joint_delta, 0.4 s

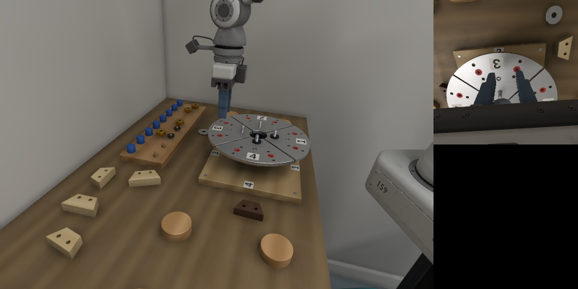R joints 30 27 109 0 45 -11, 491 -250 140, -1 0 -100, -32 -95 0, 32. Torso joints 554. Base. Camera 575 338 388, -10 -86 -51, -99 9 6

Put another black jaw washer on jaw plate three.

R494631304501561506500 B500500500
